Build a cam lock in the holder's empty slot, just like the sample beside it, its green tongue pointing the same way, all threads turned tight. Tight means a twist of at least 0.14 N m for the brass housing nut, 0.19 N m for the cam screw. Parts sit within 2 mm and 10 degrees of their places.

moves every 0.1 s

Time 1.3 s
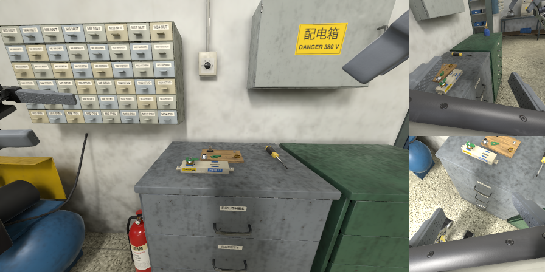C516 R542494288468573560580487559110e613502252 L443507302594507534529537412110e385572263 E503516

hold
R500499500 L500499500
R500495500e500495500 L500495500e500495500
R500490500e500490500 L500490500e500490500
R500486500e500485500 L500486500e500486500
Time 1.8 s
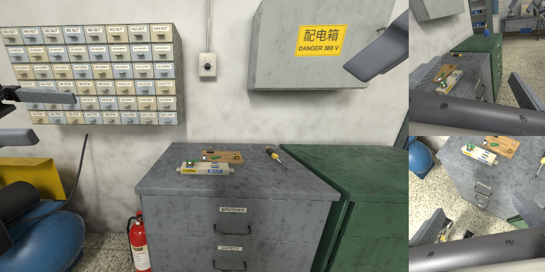C516 R542494288468573560580487559110e613502252 L443507302594507534529537412110e384572263 E503516

R500482500e500482500 L500483500e500483500
R500478500e499479500 L500478500e499478500
R500475500e498477501 L500474500e498474501
R500476500e498477501 L500475500e499475501
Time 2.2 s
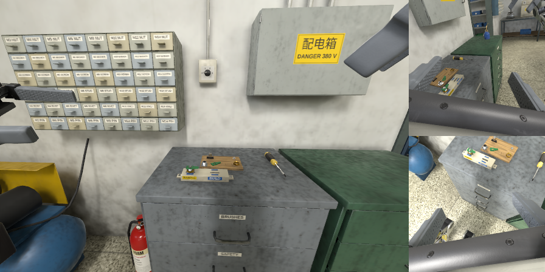C516 R542493288467573560580487559110e612502253 L443506302594507534529537412110e384570263 E503516

R500479500e500479500 L500479500e500479500
R500480500e500480500 L500481500e500481499
R500480500e500480500 L500480500e500480500
R500479500e500479500 L500479500e500479500
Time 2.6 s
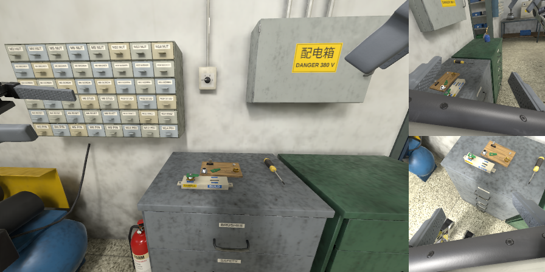C516 R542492288468573560580487559110e612502253 L443505302594507534529537412110e384570263 E503516

R500478500e500479500 L500478500e500479500
R500480500e500480500 L500480500e500480500
R500482500e501481500 L500482500e501482500
R500480500e501480500 L500480500e500480500
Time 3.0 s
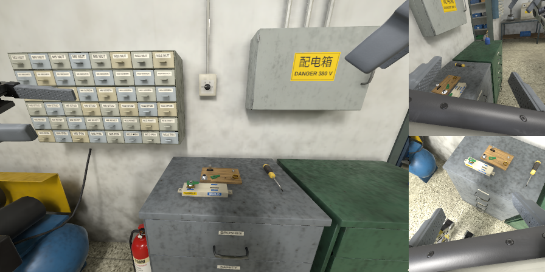C516 R542493288468573560580487559110e612502253 L443505302594507534529537412110e384570263 E503516

R500478500e500479500 L500478500e500478500
R500480500e500479500 L500480500e500480500
R500480500e500480500 L500480500e500480500
R500481500e501481499 L500481500e500481500
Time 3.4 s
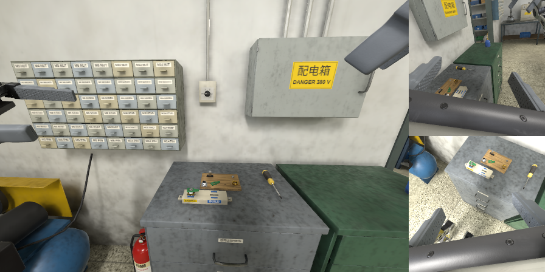C516 R542492288468573560580487559110e612502253 L443505302594507534529537412110e384570263 E503516

R500481500e500480500 L500480500e500481500
R500480500e500480500 L500480500e500480500
R500480500e500480500 L500481500e500481500
R500480500e500480500 L500481500e500481500
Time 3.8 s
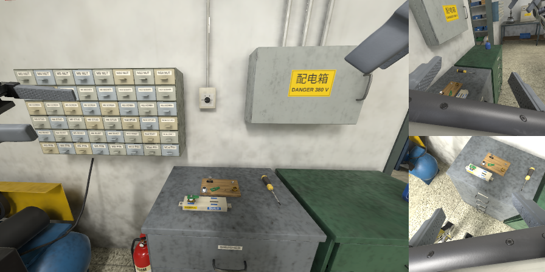C516 R542492288468573560580487559110e612502253 L443505302594507534529537412110e384570263 E503516

R500480500e500480500 L500480500e500480500
R500480500e500480500 L500480500e500480500
R500481500e500480500 L500480500e500480500
R500482500e501481500 L500481500e501481500
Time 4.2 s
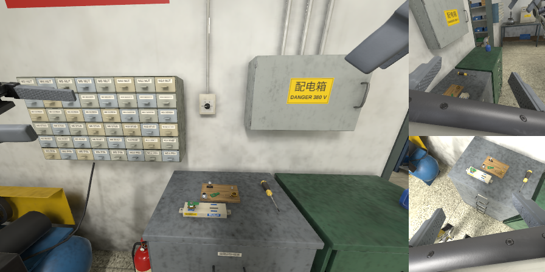C516 R542493288468573560580487559110e612502253 L443505302594507534529537412110e384570263 E503516

R500484500e502482499 L500484500e502484499
R500488500e502486499 L500489500e502489499
R500493500e501492500 L500493500e501493500
hold
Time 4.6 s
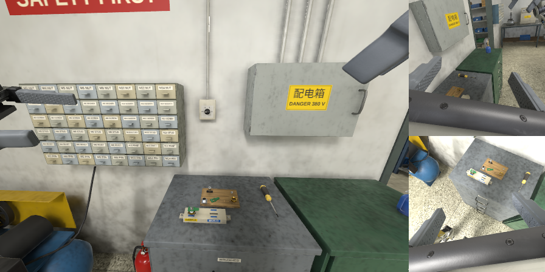C516 R542494288468573560580487559110e613502252 L443507302594507534529537412110e385572263 E503516

hold
hold
B503500505
B511500518
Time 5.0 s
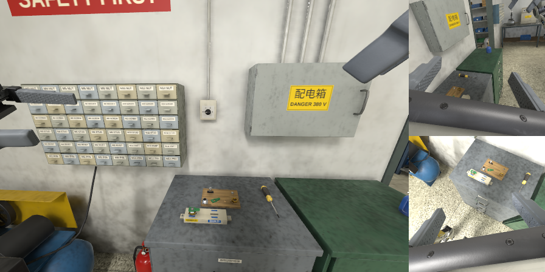C516 R542494288467573560580487559110e613503252 L443507302594507534529537412110e385572264 E503516

B520501534
L499501503 B529501548
L498501502 B535502558
R499500502 B539502565
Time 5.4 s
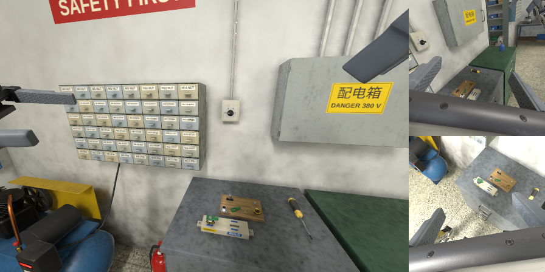C516 R542494288467573560580487559110e614502247 L442507302594507534529537412110e385572264 E503516

L499500500 B541503569
B540502568
B537502563
B532502554
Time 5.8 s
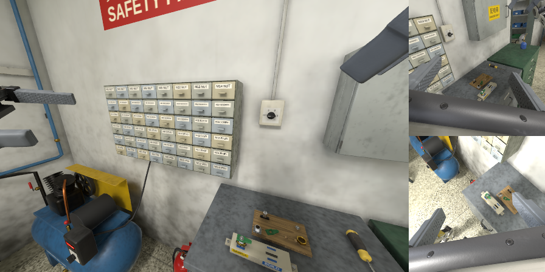C516 R542494288468573560580487559110e613502248 L442507302594507534529537412110e385572263 E503516

B525501542
B516501527
R501499497 B507500512
L502499498
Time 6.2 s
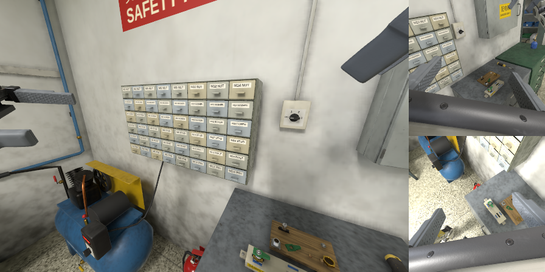C516 R542494288468573560580487559110e613502252 L442507302594507534529537412110e385572263 E503516

L502499499
R501500500
hold
hold
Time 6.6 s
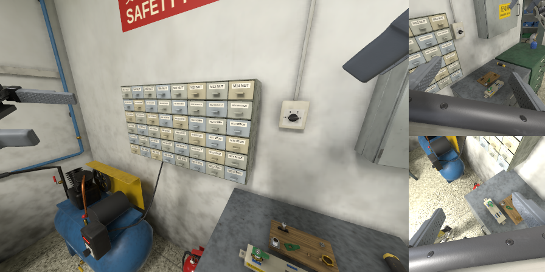C516 R542494288468573560580487559110e613502252 L443507302594507534529537412110e385572263 E503516

hold
E499501
E484509
E456526
E422546
E396562
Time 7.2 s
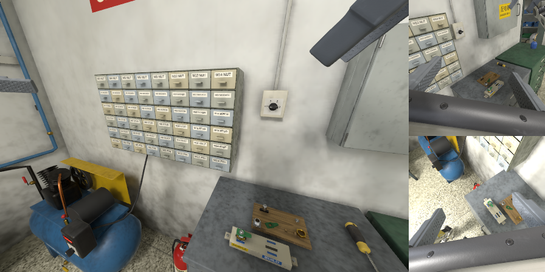C521 R532492294459573554570487570110e607500269 L432505293587507548542537417110e380570245 E494521

E384569
E391564
E416549
E451529
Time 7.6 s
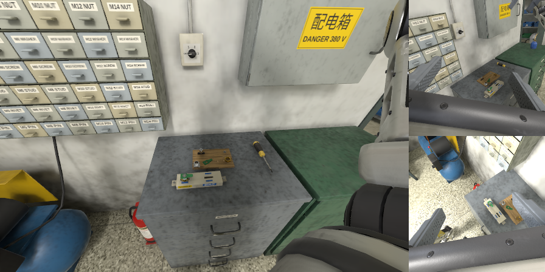C537 R498485302439573530531487594110e576494315 L409498256557507582575537445110e384563190 E467537

hold
hold
hold
hold
hold
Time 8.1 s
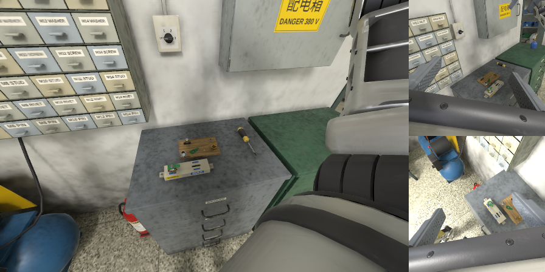C540 R492484302436573525523487596110e569493321 L407497250550507586579537451110e387562182 E463540

hold
R499510507499503500493
R497522515499506500481
R496534523499509500500
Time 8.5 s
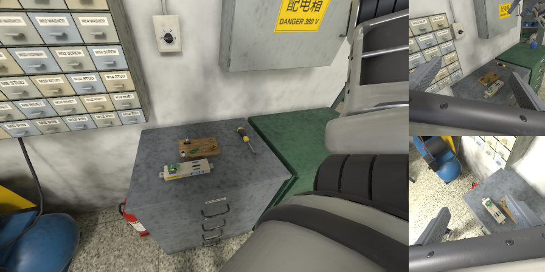C540 R491491307438573528529488595091e571495322 L407497250550507586579537451110e387562182 E463540

R495541527498511500487
R494544529497512500500
R494545530497512500488
R495545530498512500500
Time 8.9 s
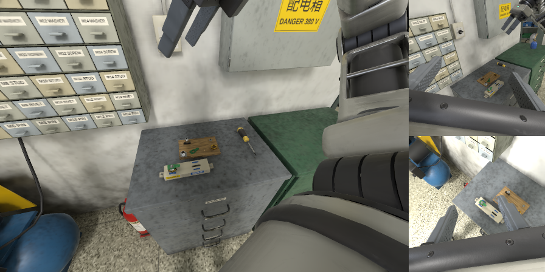C540 R488510320444575536546492588066e575505325 L407497250550507586579537451110e388562182 E463540

R495545529498512500487e508517502
R495545529498512499500
R495545528498512499489
R494545528498512500500
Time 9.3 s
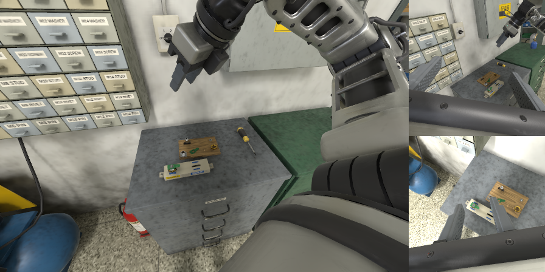C540 R486531332452576543561494579042e577513327 L407497250550507586579537451110e387562182 E463540

R495545528498512500500
R495545528498513500500
R495546527498512500500
R495546527498512500500e494510505
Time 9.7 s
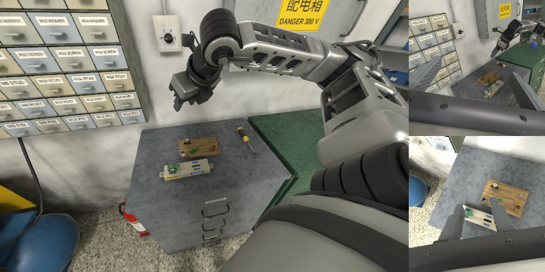C540 R484551344461578549575496566042e575520329 L407497250550507586579537451110e388562182 E463540

R496546527498512500500e491511506
R495545527498512500500e488512507
R495547526498513500500
R495547526498513500500
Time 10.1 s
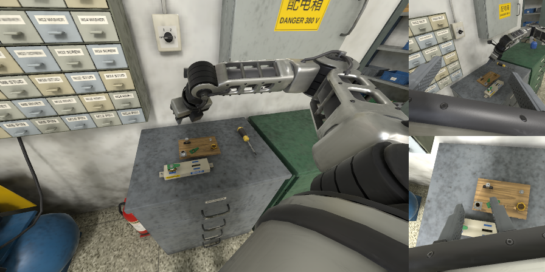C540 R482571356471580552586498551042e570525332 L407497250550507586579537451110e387562182 E463540

R495546526498512500500
R495546526498512500500
R495546526498512500500
R496544524498512500500e478513506
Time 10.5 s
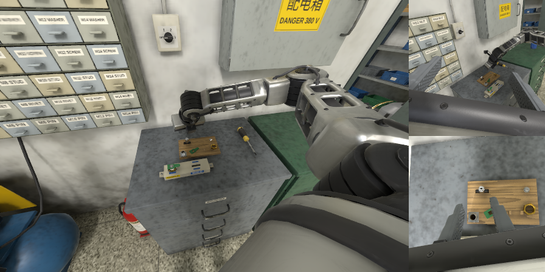C540 R480592367481582554594499535042e562532335 L407497250550507586579537451110e387562182 E463540

R496541522498511500500
R497530516499508501500
R498520509499504501500
R499509504
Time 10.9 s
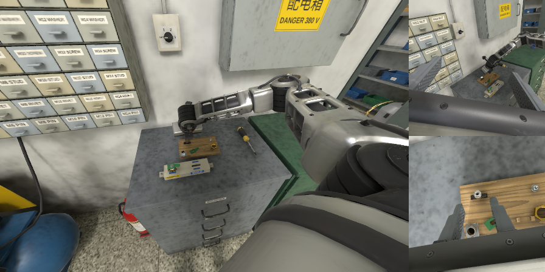C540 R479604373486583554597500525042e555537337 L407496250550507586579537451110e387561182 E463540

hold
hold
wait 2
R498508509500498500495
R496517517500495500492
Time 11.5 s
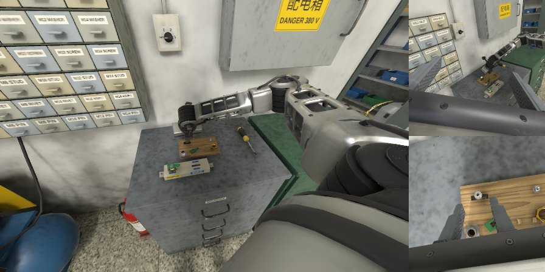C540 R478605375485583554596500527039e555538337 L407496250550507586579537451110e387561182 E463540

R495522518500494500500
R496522514500495500500
R498519508
R500514503
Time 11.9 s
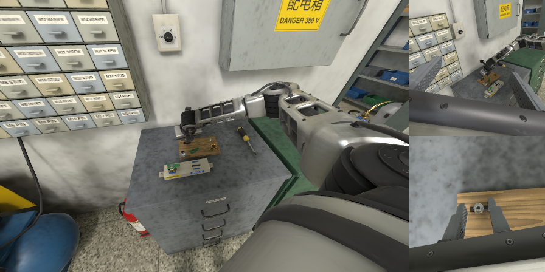C540 R476614381481583552594500533034e552542337 L407496250550507586579537451110e387561182 E463540

R500508500
R500503500
R500500500
R500500500500500500466
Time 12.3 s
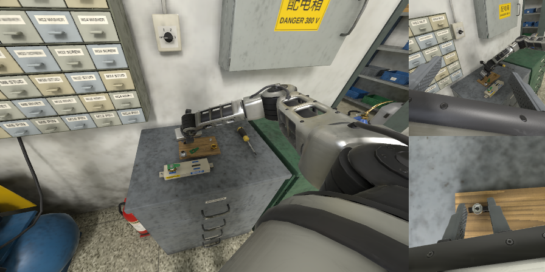C540 R476616381481583553594500533034e551543337 L407496250550507586579537451110e387561182 E463540

hold
hold
hold
R500498500
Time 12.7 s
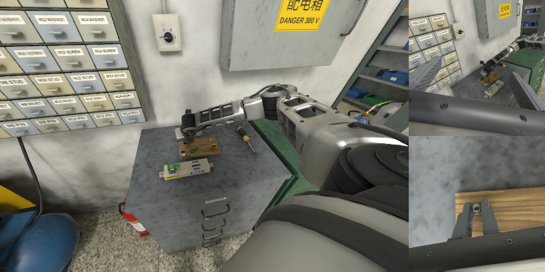C540 R476616381481583553594500533015e551543337 L407496250550507586579537451110e387561182 E463540

R500491499
R502483496
R507481483500499500500e514488499
R512484468e518488498
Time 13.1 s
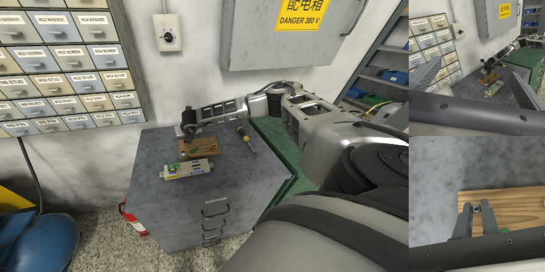C540 R478611377481583552594500534015e555540336 L407497250550507586579537451110e387562182 E463540

R514488459501499500500
R515493456500499500500
R515496456500499500500
R515499457500499500500
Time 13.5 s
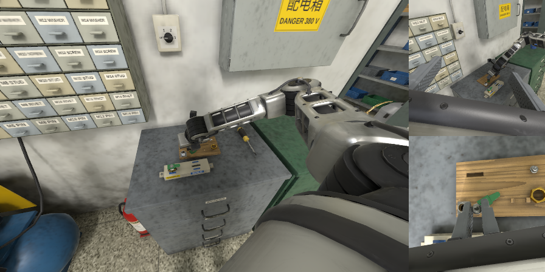C540 R484607359480582553593500535015e563539335 L407497250550507586579537451110e387562182 E463540

R515502460
R513505465499499499500
R509506475e501501499
R505507485500499500500
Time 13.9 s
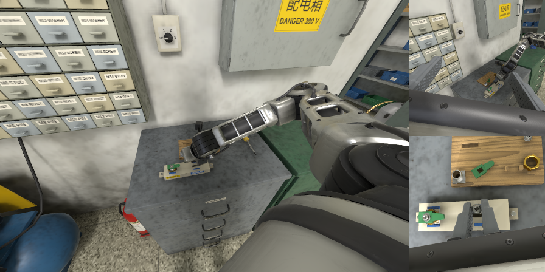C540 R490609344480583552593500537015e567541333 L407497250550507586579537451110e387562182 E463540

R501504494
hold
hold
R500501500
R500503499500501500500
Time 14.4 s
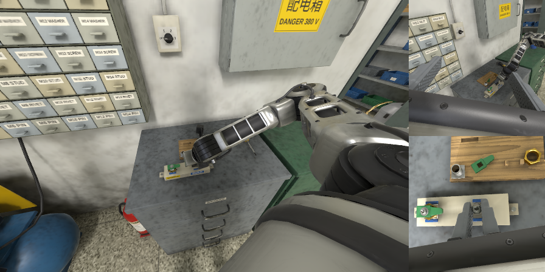C540 R490610343479583552593500537015e567541333 L407497250550507586579537451110e388562182 E463540

R500506499
R500506500
R500506500
R500505500
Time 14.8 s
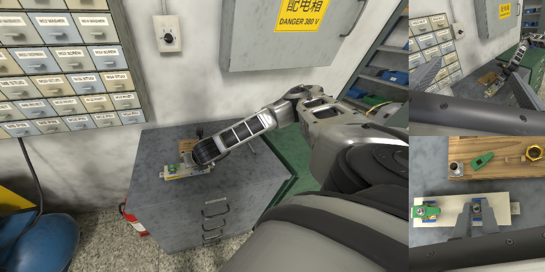C540 R490613342479583552593500536015e566543333 L407497250550507586579537451110e388562182 E463540

R500505500
R500506500
R500506500
R500505500
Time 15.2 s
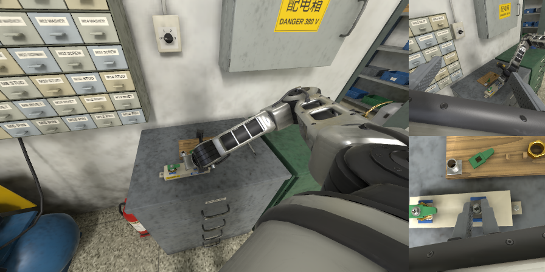C540 R490615342479583552593500536015e566544333 L407497250550507586579537451110e388562182 E463540

R500505500
R500504500
R500500500
hold
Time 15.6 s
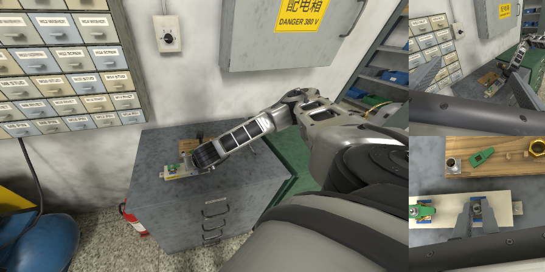C540 R490616342479583552593500536015e565544333 L407497250550507586579537451110e388562182 E463540

hold
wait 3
R500500500500500500519
hold
hold
